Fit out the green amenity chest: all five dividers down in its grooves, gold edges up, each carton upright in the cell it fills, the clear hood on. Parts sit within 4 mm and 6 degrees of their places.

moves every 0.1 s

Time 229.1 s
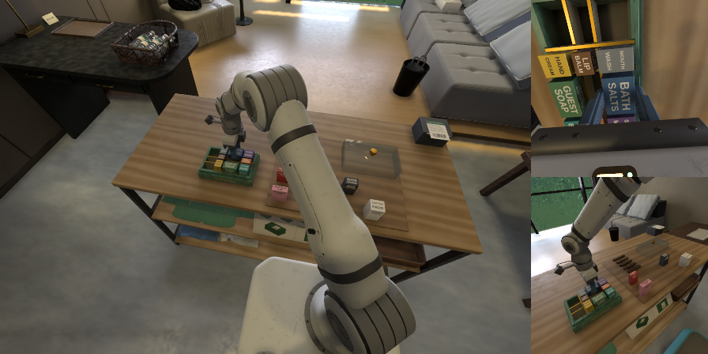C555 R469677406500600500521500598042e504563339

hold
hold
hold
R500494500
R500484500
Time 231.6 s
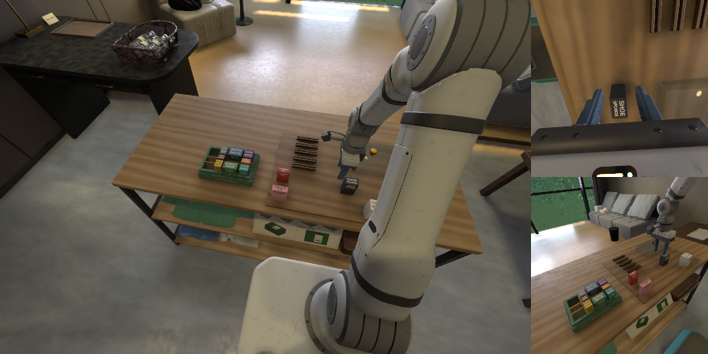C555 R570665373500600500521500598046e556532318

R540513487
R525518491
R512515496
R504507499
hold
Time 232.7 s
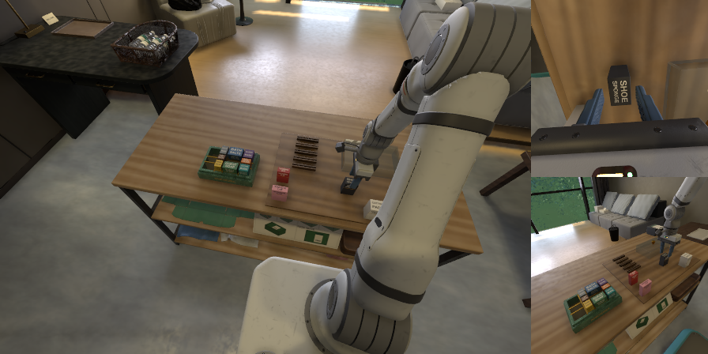C555 R580673370500600500521500598046e564536321

R500505500
R500506500
R500506500
R500506500
R500504499
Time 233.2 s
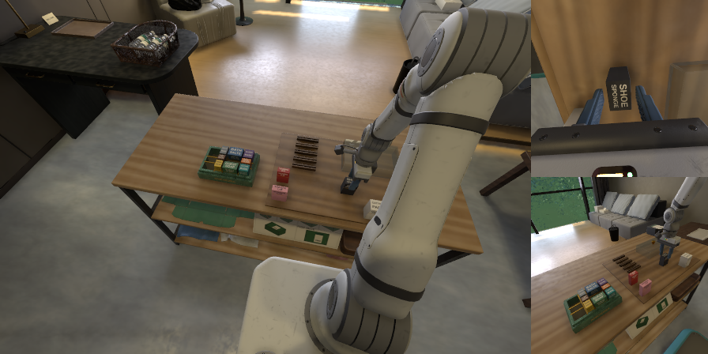C555 R580677370500600500521500598046e565538324

hold
hold
R500499500500500500483
hold
hold
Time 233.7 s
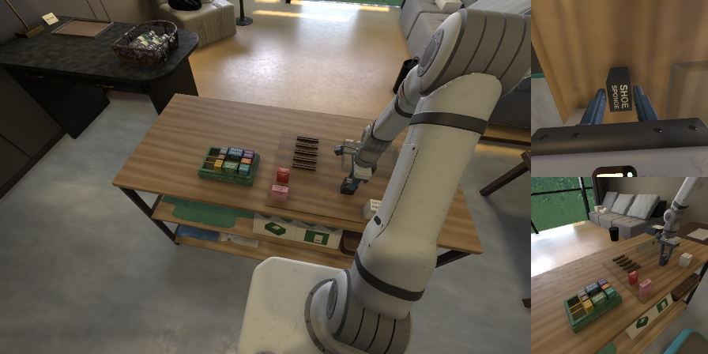C555 R580677370500600500521500598039e565538324

R500500500
hold
hold
R500500500500500500497
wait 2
R498490500
R495478501
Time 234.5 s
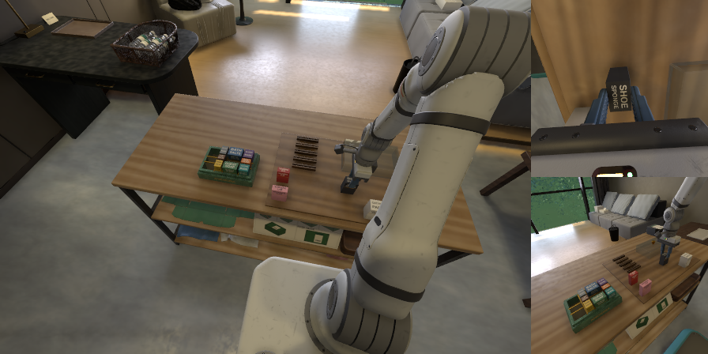C555 R580675370500600500521500598032e564537322

R485468503
R473465504
R461469506
R454477508
R451484509
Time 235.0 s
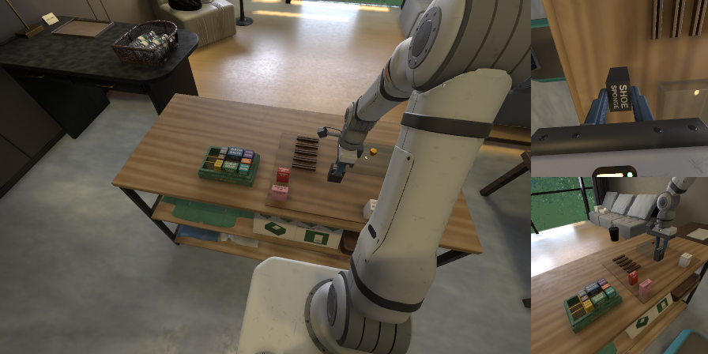C555 R561658373501600500521500598032e553529314

R450489509
R449493509
R448495509
R448497509
R448499509
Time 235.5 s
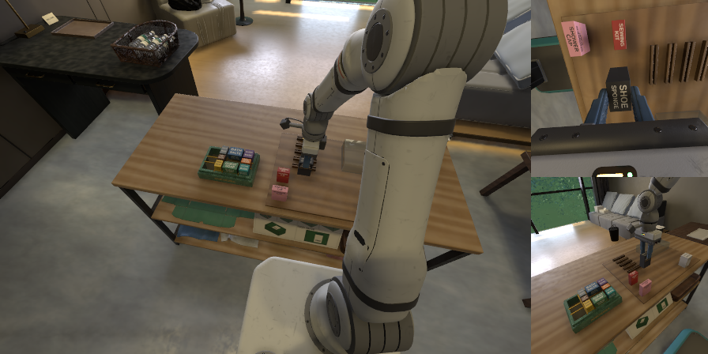C555 R535655377501600500521500598032e540528314

R448500509
R448500509
R448500508
R448500509
R448500509
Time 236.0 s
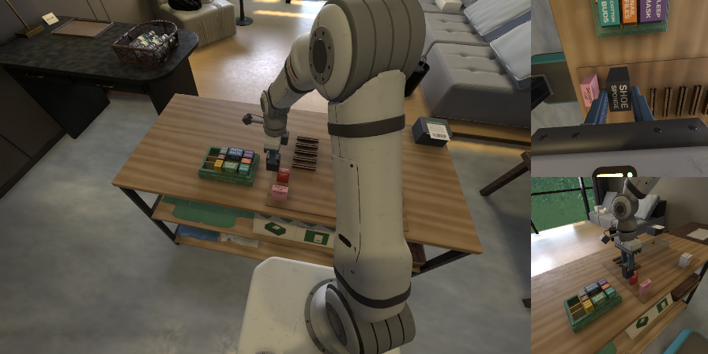C555 R504655382501600500521500598032e527532317

R448500509
R448500508
R448499509
R448500509
R449500509
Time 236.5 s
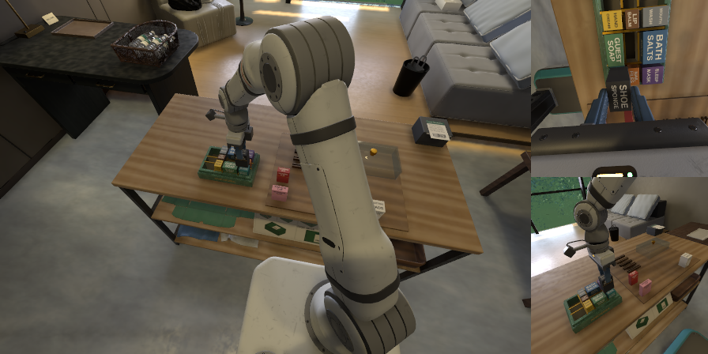C555 R475655387500600500521500598032e512540321

R449500509
R448500509
R448500508
R451500508
R461501507
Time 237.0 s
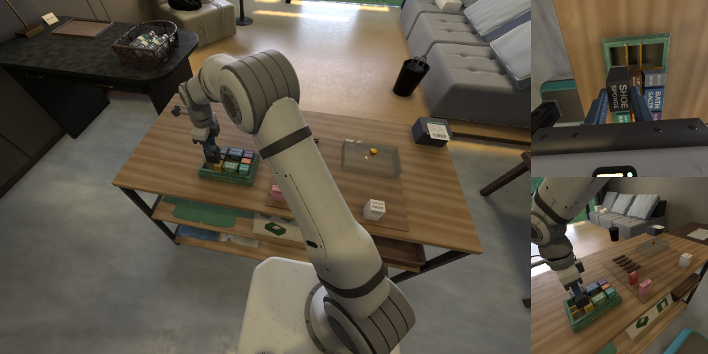C555 R448655391500600500521500598032e498551325

R473502505
R486501502
hold
hold
hold
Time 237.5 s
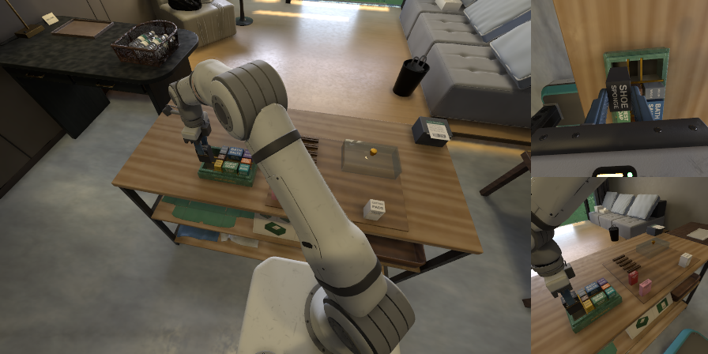C555 R442656392500600500521500598032e494555326

R501508500
R501518500
R500526500
R500528500
R500529500
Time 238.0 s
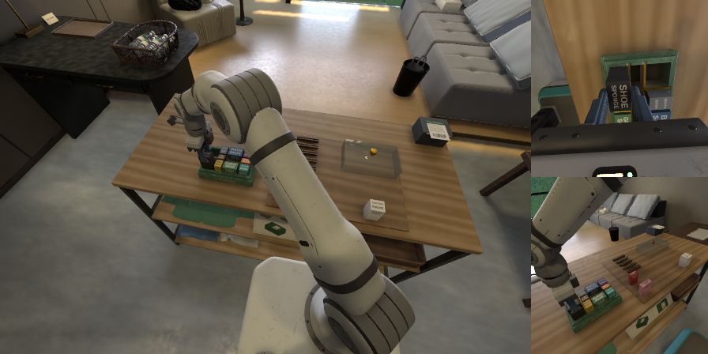C555 R443668392500600500521500598032e492560329

R500529500
R500523500
R500515500
R500508500
hold
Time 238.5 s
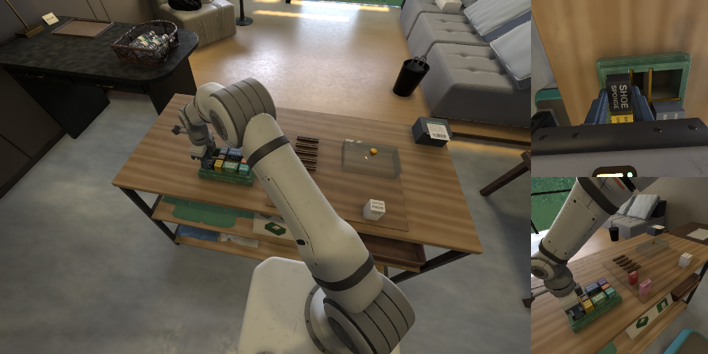C555 R443677392500600500521500598032e490566331

R500500500
hold
R500500500500500500509
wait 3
R500498499
R500488499
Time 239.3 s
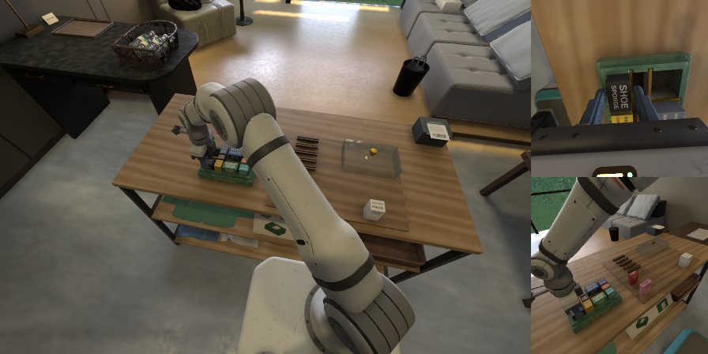C555 R443677392500600500521500598041e490566331

R502476499
R512465495
R523460490
R535464485
R543474481500500500495
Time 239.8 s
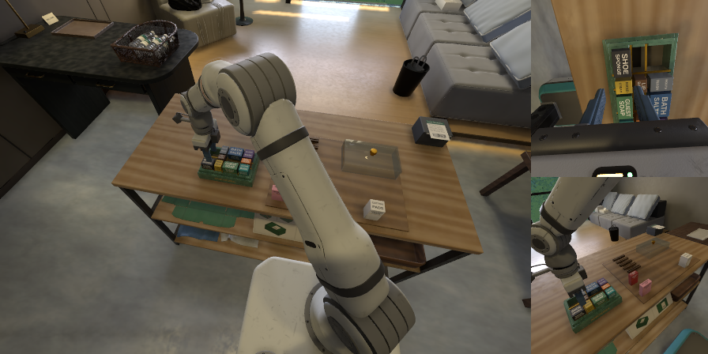C555 R452659388500600500521500598041e498550325

R547484479
R550490478
R551495477
R551498477
R551500477
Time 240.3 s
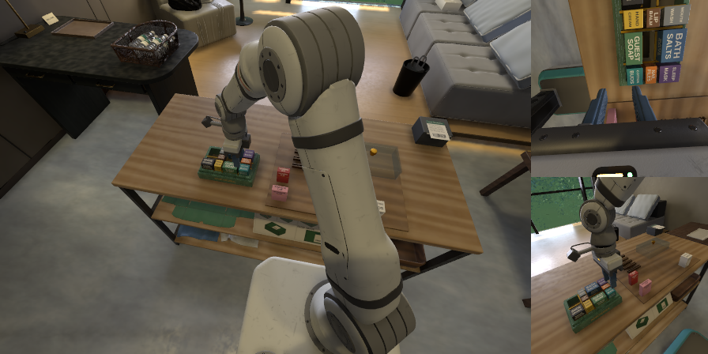C555 R476654378499600501521500598036e514534315

R551503477
R550508477
R548513478
R545522481
R539529483
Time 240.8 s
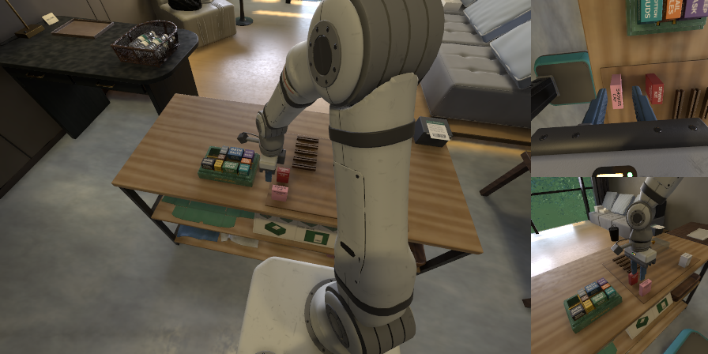C555 R505661365499600500521500598036e526528311

R525531489
R512527495
R504516498
R501505499
hold
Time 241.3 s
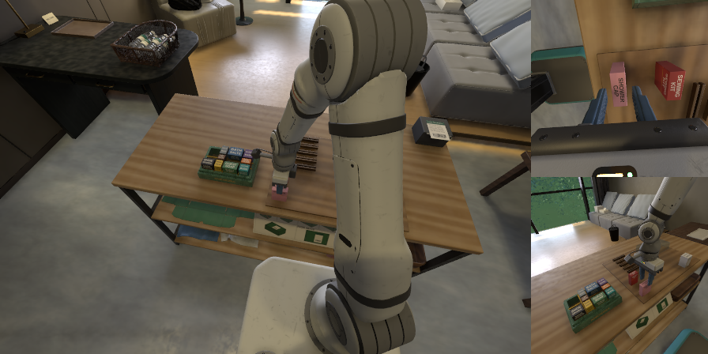C555 R513672362500600500521500598036e527532317

hold
R500500500
R500502500
R500504500
R500505500
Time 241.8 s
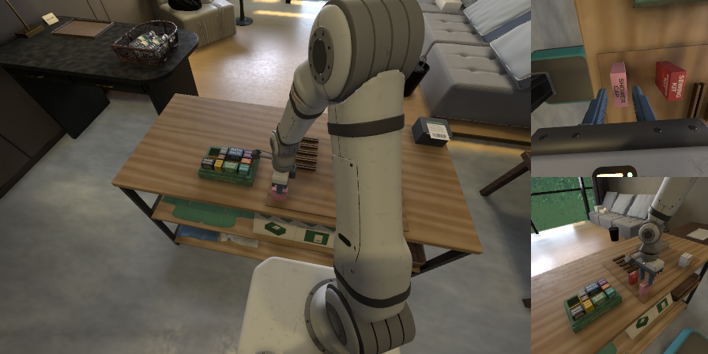C555 R513673362500600500521500598036e527533318

R500505500
R500505500
R500504500
R500502500
hold
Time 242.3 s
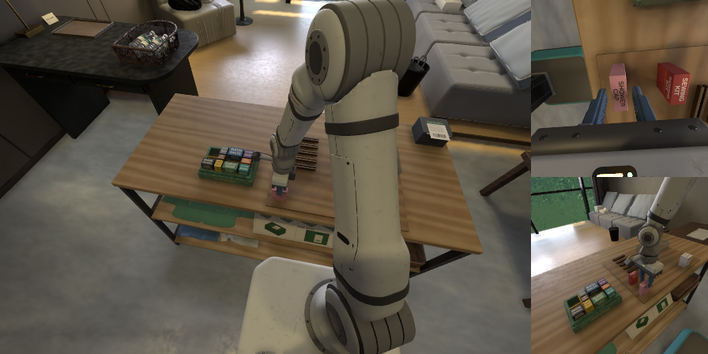C555 R513675362500600500521500598036e526534320

R500500500500500500483
hold
hold
hold
hold
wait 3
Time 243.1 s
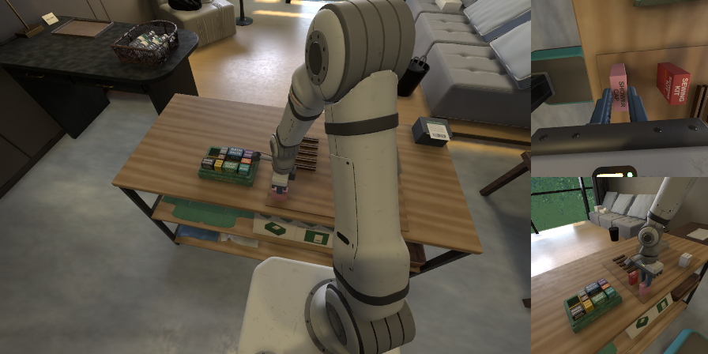C555 R513675362500600500521500598022e526534320

R499488500
R497476502
R491464506
R483458513
R473463521
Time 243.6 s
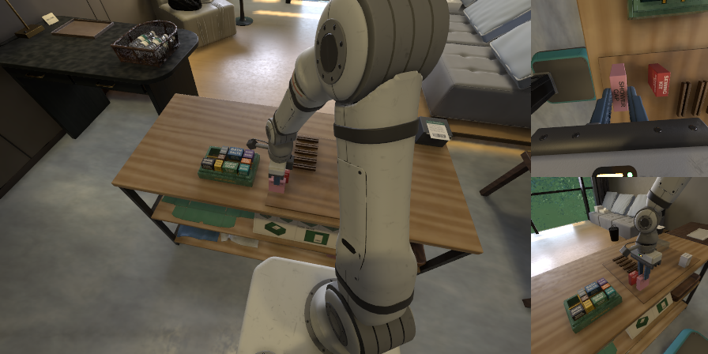C555 R510663364500600500521500598022e527528311

R464473527
R459484532
R457492533
R457497533
R456499533
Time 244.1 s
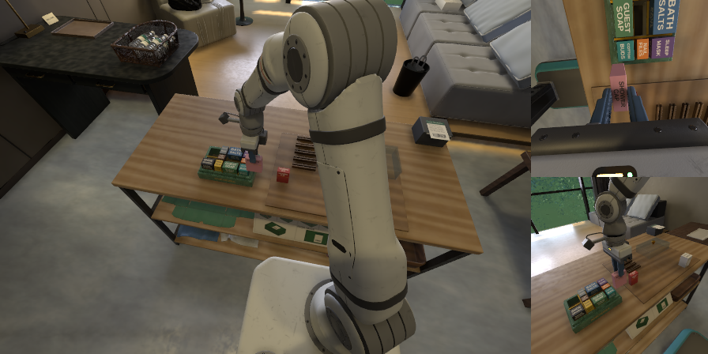C555 R489652379500600500521500598022e518534316

R456500533
R459501532
R468504525
R478507517
R489505508
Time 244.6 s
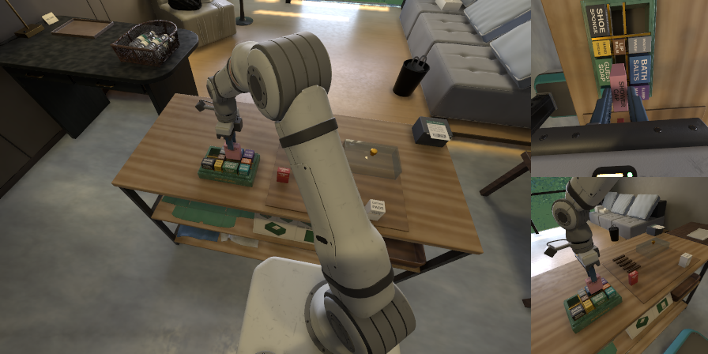C555 R469653395500600500521500598022e507546326

hold
hold
hold
R500508500
R500516500
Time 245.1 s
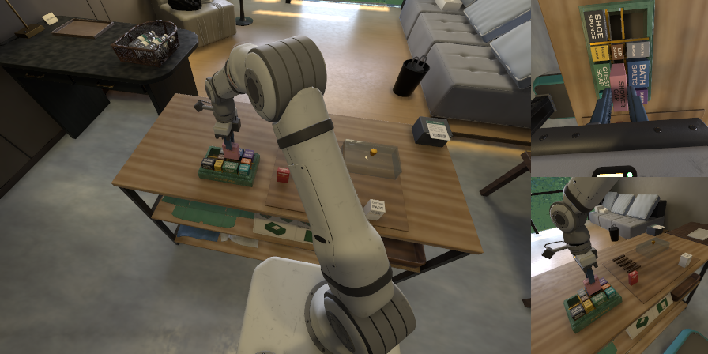C555 R467655396500600500521500598022e507548327

R500523500500500499500
R501526500
R500527499
R500526499
R500521500
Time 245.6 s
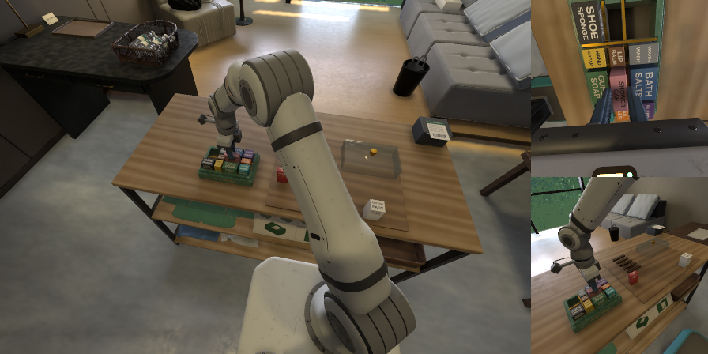C555 R467669396501600500521500598022e504554332

R501514500
R501506500
hold
hold
R500500500500500500510
R500500500500500500508
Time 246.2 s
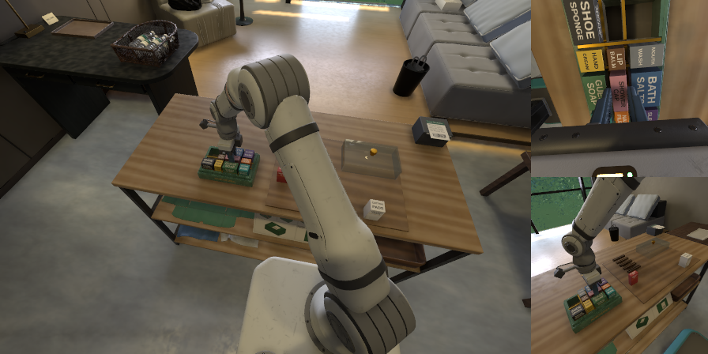C555 R467673396501600500521500598022e503556333

hold
hold
R500498499
R501489499
R505480498500500500526
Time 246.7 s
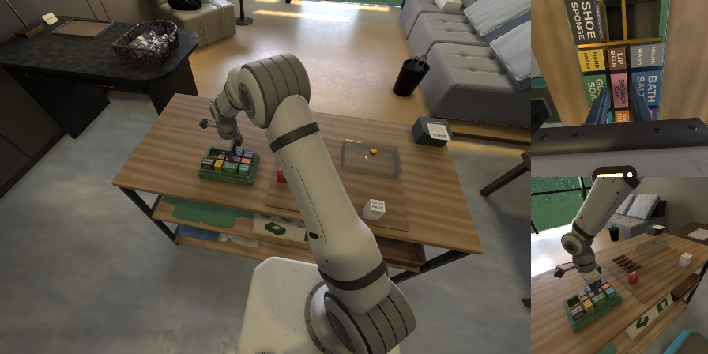C555 R467671396501600500521500598030e504555332

R519475492
R534476486
R544482482
R548490481
R549496480
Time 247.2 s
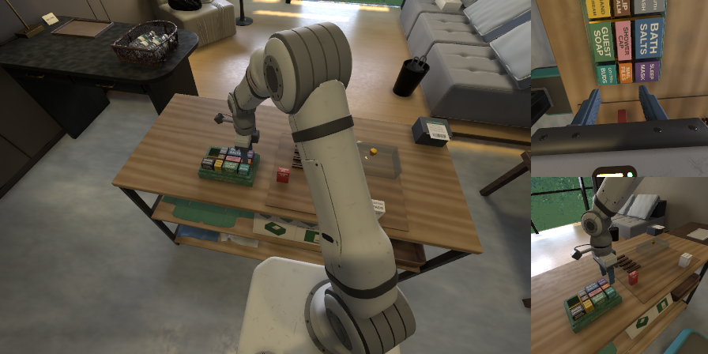C555 R483662390500600500521499598055e515541325

R549499480500500500500
R549499480
R549499480
R549500480
R549500480
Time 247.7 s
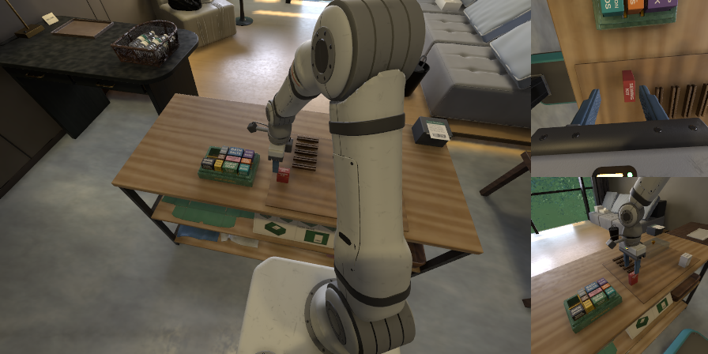C555 R512661378500600501521499598056e529532318

R549500480
R549500480
R549499481
R549499480
R549500480
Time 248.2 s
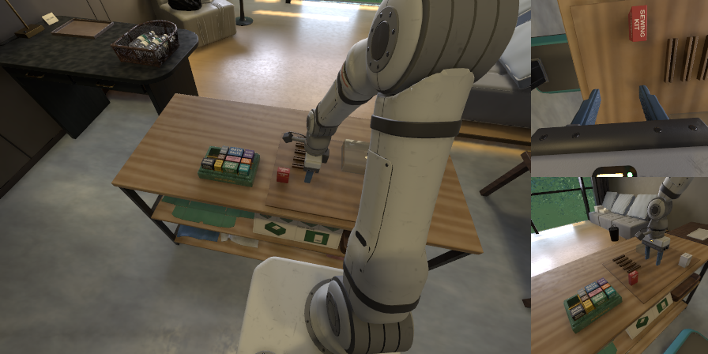C555 R540661368500600501521499598056e542527312

R549500480
R549500480
R549500480
R549500481
R549500481
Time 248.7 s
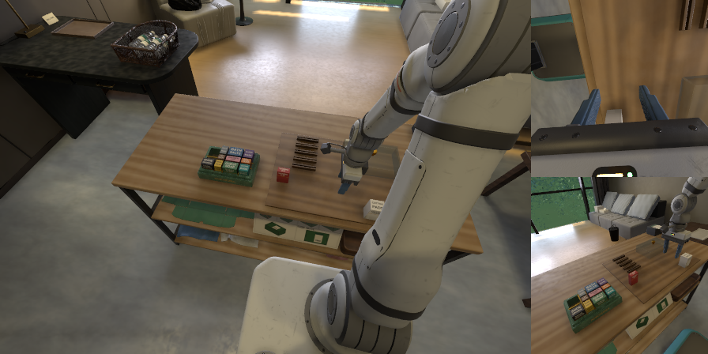C555 R567661357500600501521499598056e555525306

R549502480
R549505480
R548512481
R543518484
R530521489
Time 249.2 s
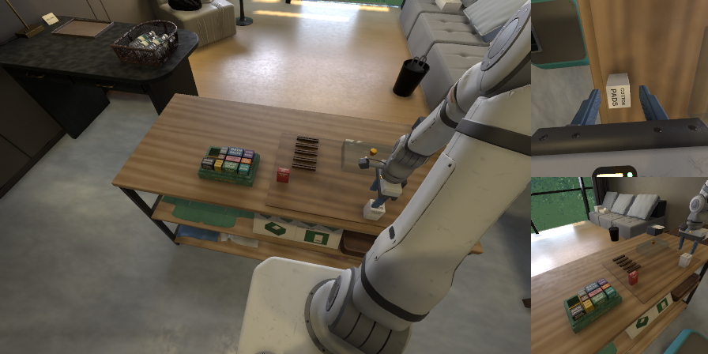C555 R592666346500600500521500598056e569527305

R516521494
R506514498
hold
hold
hold
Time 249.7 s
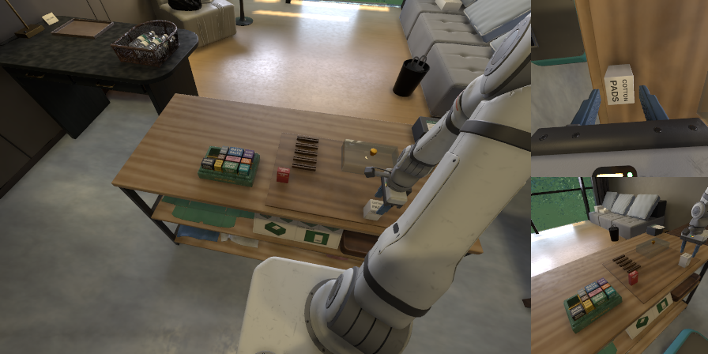C555 R597672345500600500521500598056e574530308

hold
hold
R500502500
R501504500
R501506500
R500506500
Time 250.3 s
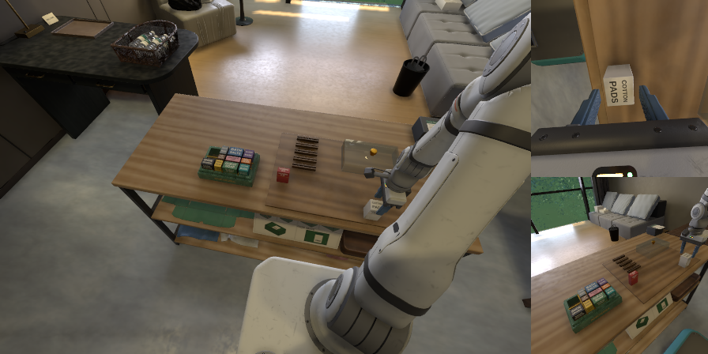C555 R597674345500600500521500598056e575531309

R499506500
R500505500
R500505500
R500505500
hold
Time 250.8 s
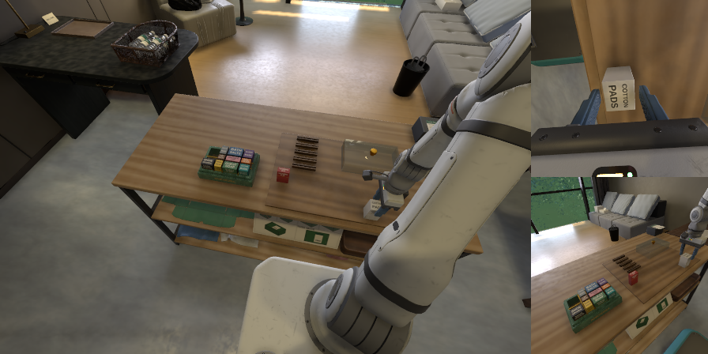C555 R597676345500600500521500598056e576533311

R500501500
R500500500500500500483
hold
hold
hold
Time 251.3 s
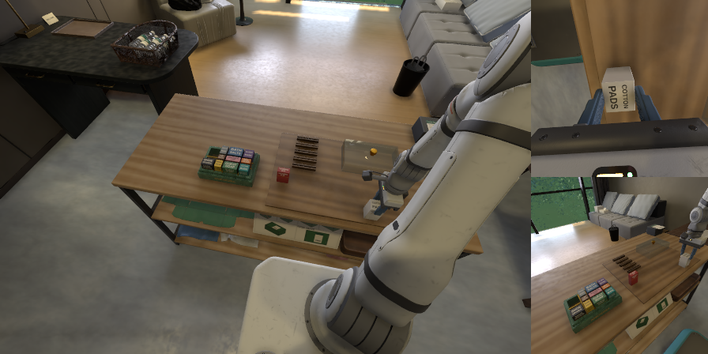C555 R597677345500600500521500598042e576533312

hold
hold
R499489500
R496477501
R485468506
R473465512
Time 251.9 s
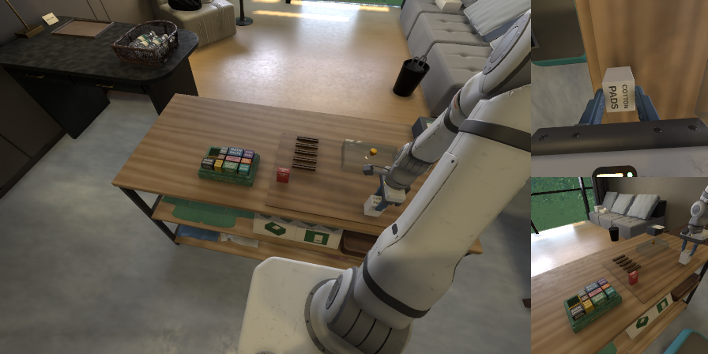C555 R594668346500600500521500598041e571528307

R464469517
R458477519
R454485520
R452489521
R451493522
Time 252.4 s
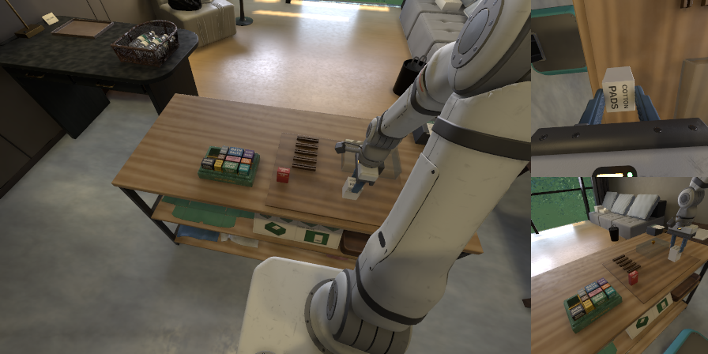C555 R571657356501600500521500598041e555523302

R451496522
R451498522
R451499522
R451500522
R451501522
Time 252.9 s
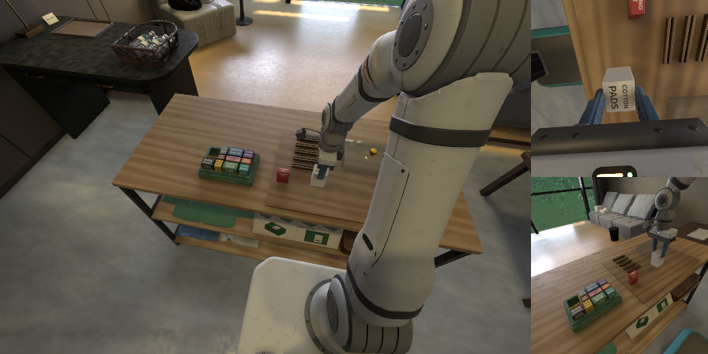C555 R546655367501600500521500598041e544525308

R451501522
R451501522
R452501522
R452500521
R451500521
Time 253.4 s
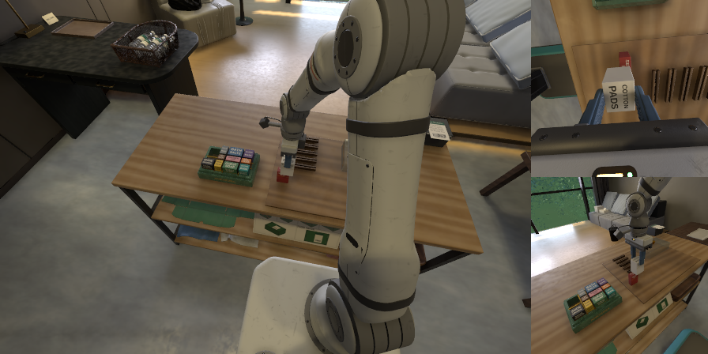C555 R517655380501600500521500598041e531530315

R451500522
R451500522
R452500521
R452500521
R451500522
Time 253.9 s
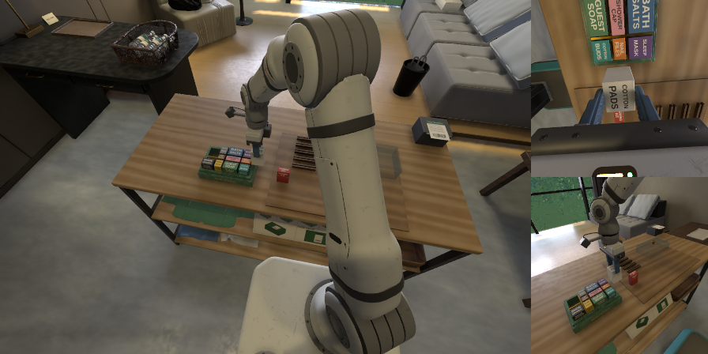C555 R490655391501600500521500598041e518539323

R451500522
R451500521
R451500521
R452500522
R453500521
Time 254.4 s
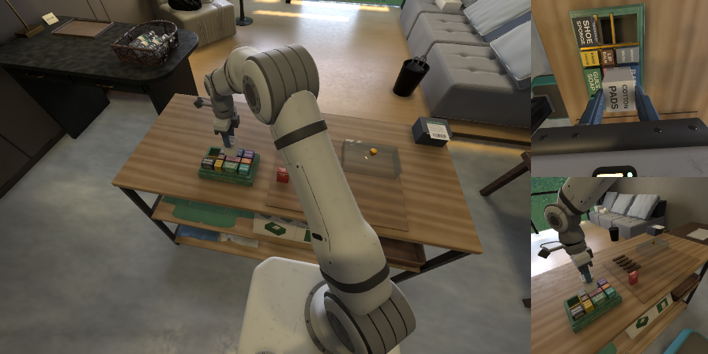C555 R463655403501600500521500598041e504553331

R454500520
R463501516
R475502511
R487501506
hold
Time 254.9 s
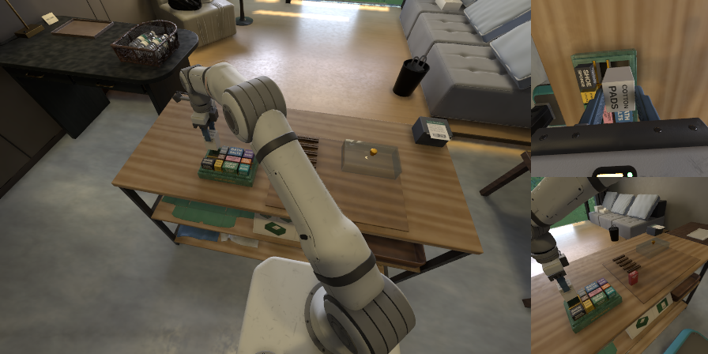C555 R446656410501600500521500598041e495568336

hold
hold
hold
R500508500
R500518500
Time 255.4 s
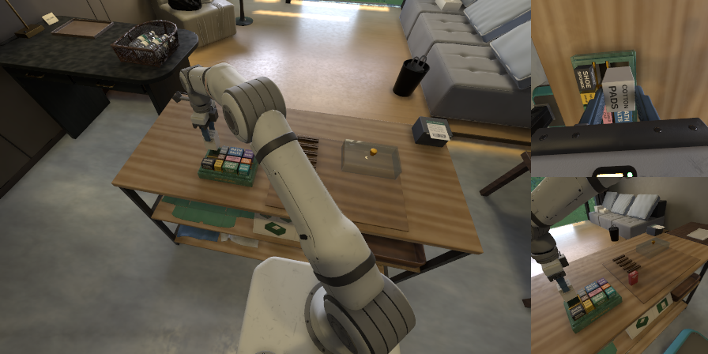C555 R446656410500600501521499598041e495568336

R500525500
R500528500
R500530500
R500529500
R501523500
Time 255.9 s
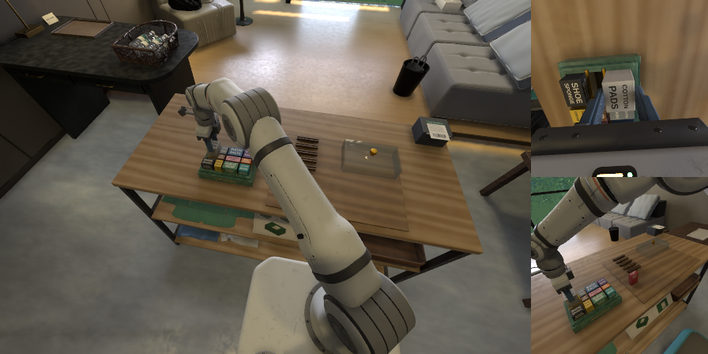C555 R446672410501600500521500598041e493575339

R501515500
R500507500
hold
R500500499
hold
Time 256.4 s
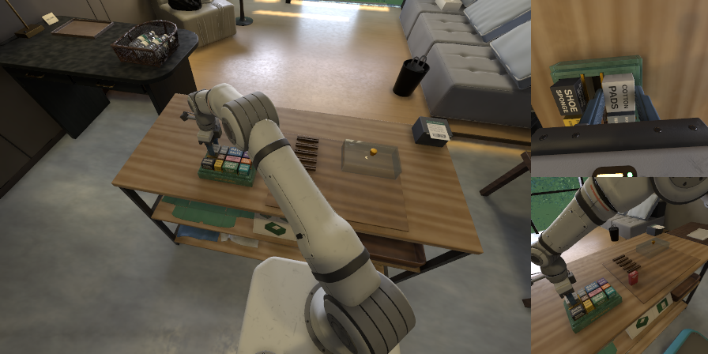C555 R446677410500600501521499598041e493578340

hold
R500500500499501500509
hold
R500500500500500500500
hold
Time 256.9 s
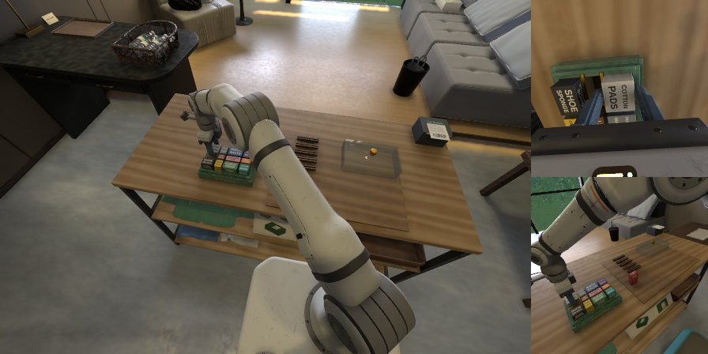C555 R446677410500600500522500598050e493578340

R500498500
R500489500
R502478499
R512467495
R524463490
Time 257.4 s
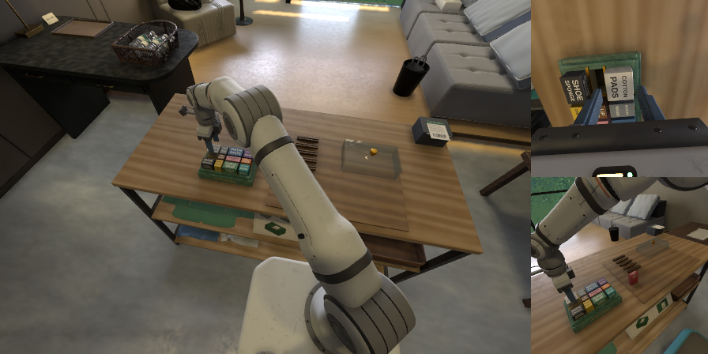C555 R447670410500600500521500598050e495571338

R536468485
R544478482500500500486
R548487481
R550492480
R550495480
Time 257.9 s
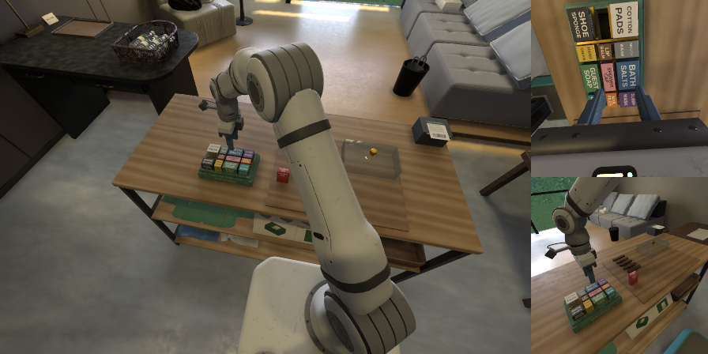C555 R472657400500600501521499598040e509549330

R550498480
R550500480
R550502480
R549506480
R548511480
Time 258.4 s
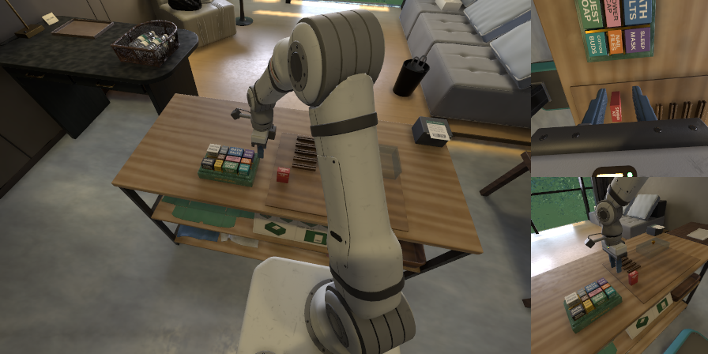C555 R499658390500600500521500598036e522538323

R545518482
R540524484
R527527489
R513525494
R504515498
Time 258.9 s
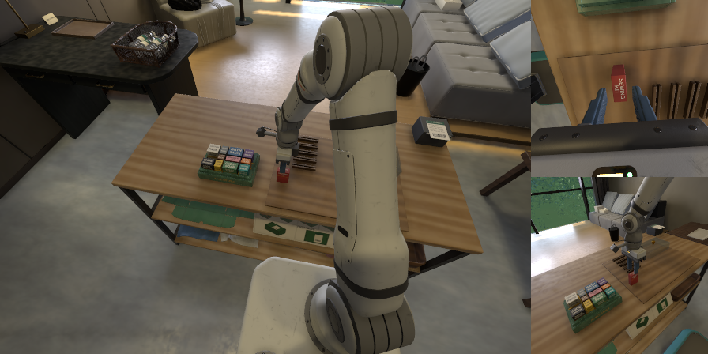C555 R517671383500600500521500598036e530538326

hold
hold
R500500500500499500500
hold
hold
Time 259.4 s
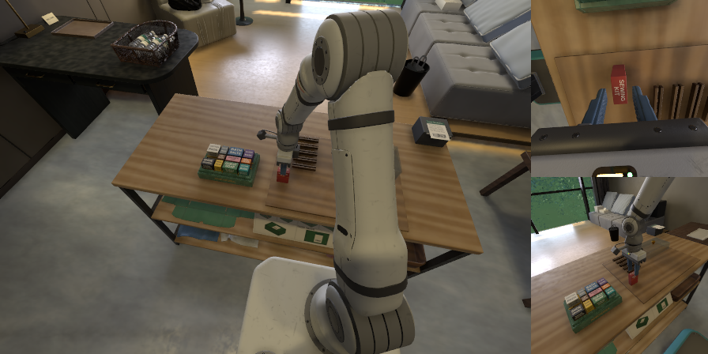C555 R517672382500600500520500598036e530539327

hold
R500501500
R500504500
R500505500
R500505500
R500504500
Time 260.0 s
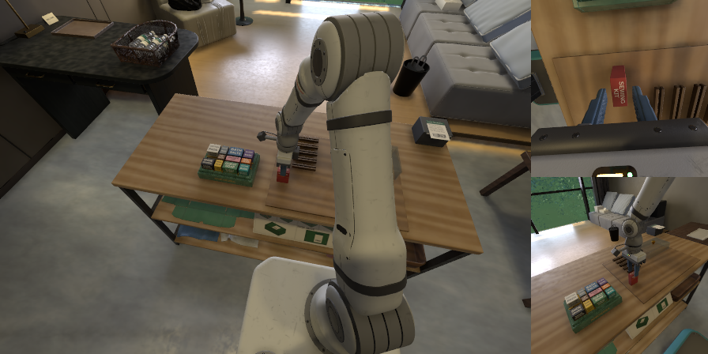C555 R517674383500600500520500598036e529540328

R500504500
hold
hold
R500500499500500500482
hold
